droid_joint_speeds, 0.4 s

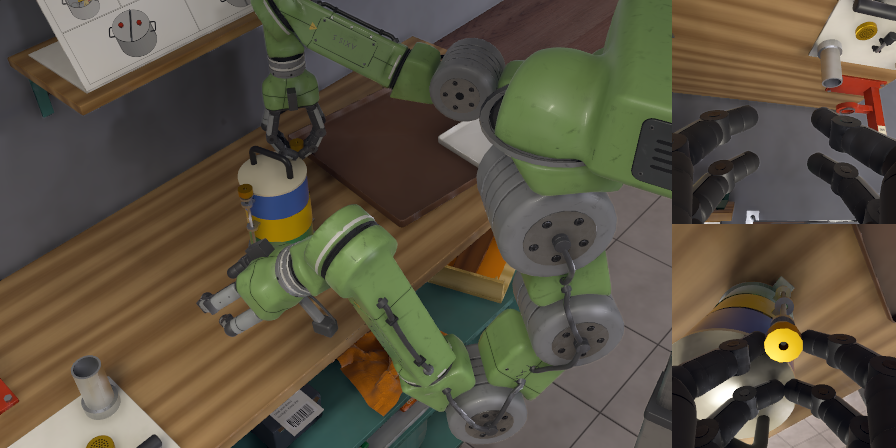R joints -12 30 56 24 124 148 -89, 609 -64 188, -5 6 -100, -74 -67 0, 20, tips 18 -18 146, 18 18 146, -18 7 142, -18 -8 143. L joints 39 -15 34 139 149 148 15, 421 322 276, 75 1 -67, -2 100 0, 35, tips 18 26 147, 18 -26 146, -18 -26 146, -18 26 146. Torso joints 737. Base. Camera -103 784 997, 45 -59 -67, -83 -56 -6

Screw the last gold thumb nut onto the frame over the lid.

[0.00, 0.05, -0.36, 0.48, -0.03, 0.04, 2.01, 0.96, 0.000, 0.000, 0.000, 0.000, 0.000, 0.000, 0.000, 0.000, 0.000, 0.000, 0.000, 0.000, 0.00, 0.00, 0.00, 0.00, 0.01, 0.00, 0.00, 0.71, 0.000, 0.000, 0.000, 0.000, 0.000, 0.000, 0.000, 0.000, 0.000, 0.000, 0.000, 0.000, 0.001, 0.000, 0.000, 0.000]
